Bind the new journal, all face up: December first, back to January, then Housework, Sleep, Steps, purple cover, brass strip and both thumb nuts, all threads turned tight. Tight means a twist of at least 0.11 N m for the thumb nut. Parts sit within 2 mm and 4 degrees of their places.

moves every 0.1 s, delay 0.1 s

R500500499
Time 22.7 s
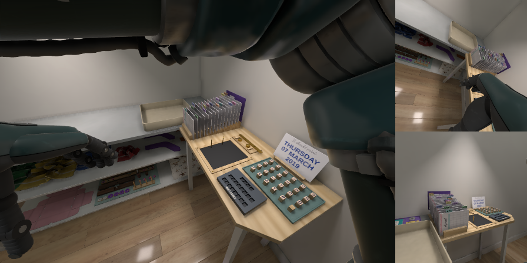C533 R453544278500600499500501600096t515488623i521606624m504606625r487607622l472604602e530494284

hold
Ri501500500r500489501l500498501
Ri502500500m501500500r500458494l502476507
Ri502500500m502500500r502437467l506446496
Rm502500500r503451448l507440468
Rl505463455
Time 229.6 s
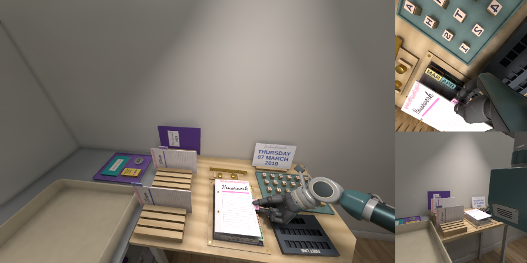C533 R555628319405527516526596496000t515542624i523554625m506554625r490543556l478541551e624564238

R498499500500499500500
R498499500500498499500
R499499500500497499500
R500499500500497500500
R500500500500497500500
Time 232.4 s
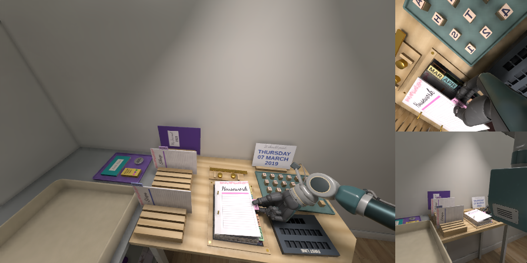C533 R555628319404527508527596499012t515534624i523561625m506561626r490542559l478541553e624565241

Rt500498500r500499504
R499499499500501498500r500500504l500500503
R499500499499502494500r500500502l500500502
R502500499499502493500r500500502
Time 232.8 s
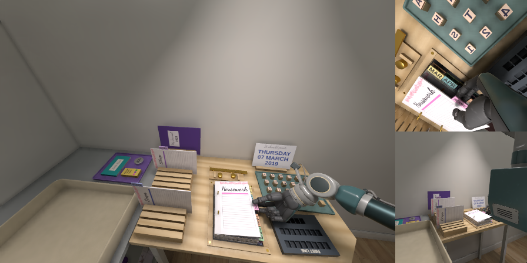C533 R555628319405529508529596498015t515532624i523562626m506562626r490541563l478540557e624565241

R506499498500502495500r500500502
R512498497r500500502l500500501
R516497497
R514492497
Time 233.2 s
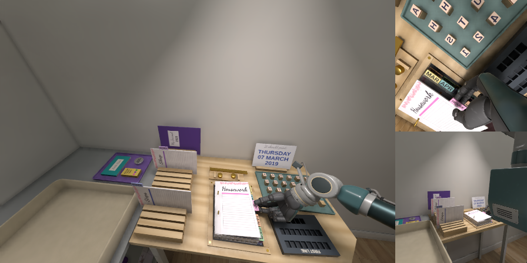C533 R558628318407535510534594497015t515532624i523562626m506562626r490541566l478539559e624563238

R508484498
R498477501502496497500
R488475506506490492500
R475473514509484489500t500501500i500498500m500498500
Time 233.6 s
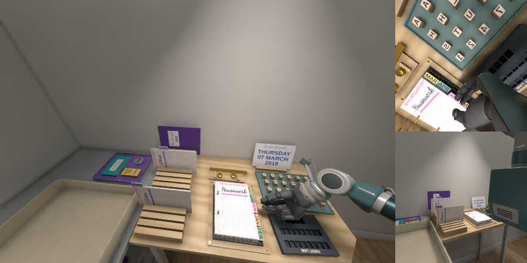C533 R561621318408537508537593501015t515532624i523562626m506562626r490541566l478539559e624562238

R461470520510481487500t501508498i500495499m500495498r500500498l501500499e494506541
R451468524511480486500t500502499i500498499m500498499r500499500l501500500e489503553
R447467524512481486500t500508498i500496499m500496499r500500499l500500499
R447466522512481486500t499497501i500501500m500501501r500500501l500500501
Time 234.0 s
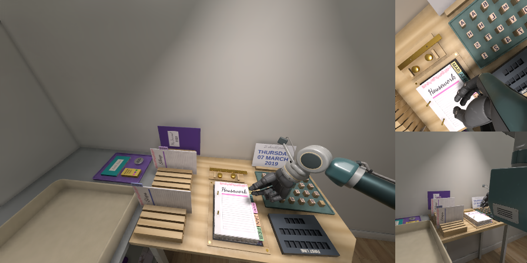C533 R542608328419557489552580530006t515537623i523558625m506558624r490540566l479539559e619564259

R448464521513480486500t500501500i500499500m500499500r499500500
R448464521513480485500t500496502i500502501m500502501r500500501
R448464521514480485500e460479555
R448465522514479484500
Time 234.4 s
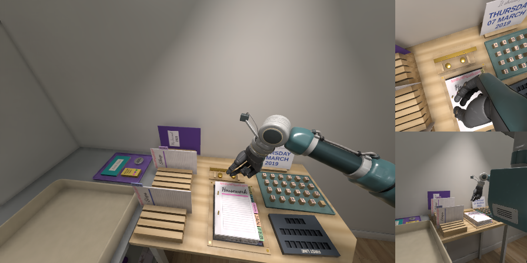C533 R524595335435574480554563556008t515536624i523559625m506558625r490540566l479539559e605559285

R448468523514479484500t500499500
R446473524514479484500
R444478525514479484500
R443484525514480483500e440476530
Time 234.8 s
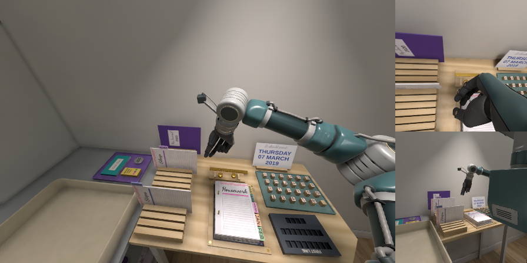C533 R504583346461590481544537582010t515534625i523559626m506559625r490540566l479539559e582547303

R441491525514480484500e439478524
R443497522513481485500
R449504517512483486500
R458508511510486488500
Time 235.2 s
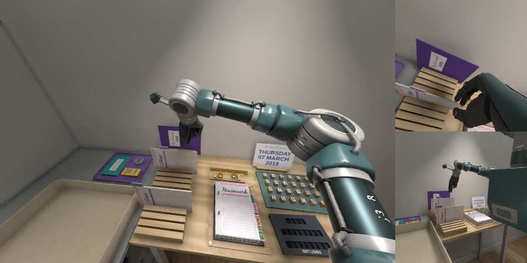C533 R481580356488599491524512596010t515534624i523559626m506559626r490540566l479539559e558540311

R466509507508489491500
R478507503506493495500
R490504500503497498500
hold
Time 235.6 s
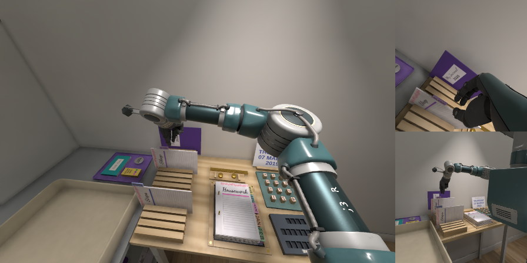C533 R470584360500600500511500599010t515534624i523559626m506559626r490540566l479539559e548540313

hold
hold
R490504500
R481509501
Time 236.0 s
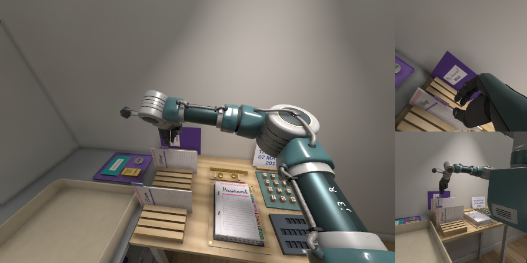C533 R469584360500600500511500599010t515534624i523559626m506559626r490540566l479539559e547541313

R479515501e481505502
R485517500
R493515500
R498512499
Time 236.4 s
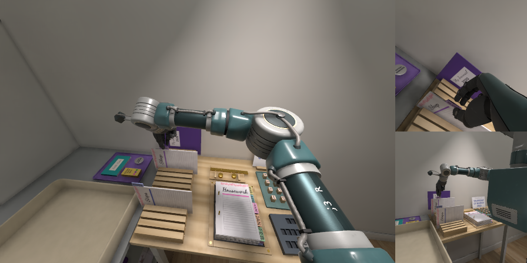C533 R463590360500600500511500599010t515534624i523559626m506559626r490540566l479539559e541543314

R500507499
R500504498
hold
hold
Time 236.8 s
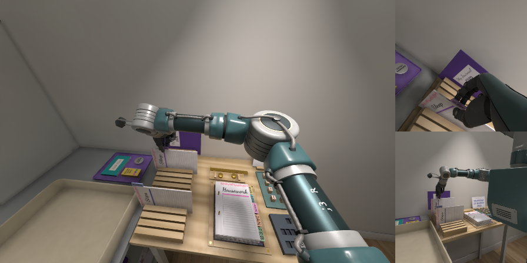C533 R462593360500600500511500599010t515534624i523559626m506559626r490540566l479539559e541545314

Rt500503500i500497500m500497500
Rt500505500i500494500m500495500
Rt500505500m500494500
Rt500505500i500494500m500494500
Rt500501499i500498499m500499499
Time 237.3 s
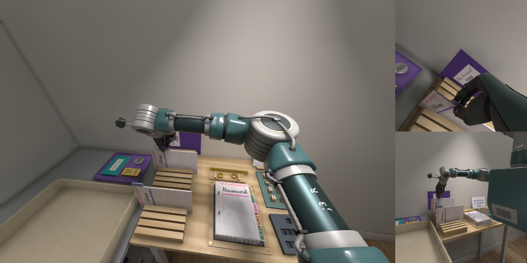C533 R462593360500600500511500599001t515538625i524554626m506554626r490540566l479539559e541545314

Rt501510496i499495497m500496497r500500499l500500499
Rt502518492i498492496m499493495r500500497l500500497
Rt503523491i498490496m499490495
Rr500500497l501500497
